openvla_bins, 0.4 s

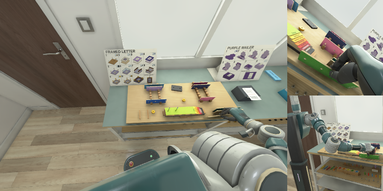R 533 131 649, -9 23 97, -15 -96 22, 0, tips 15 38 125, 21 51 126, 4 53 124, -13 51 122, -28 51 109. Base. Head -18 56. Camera 1466, 0 -56 -83

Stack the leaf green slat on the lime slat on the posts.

128 121 117 123 129 127 0 128 128 128 128 128 128 128 128 128 128 128 128 128 128 128 128 128 128 128 128
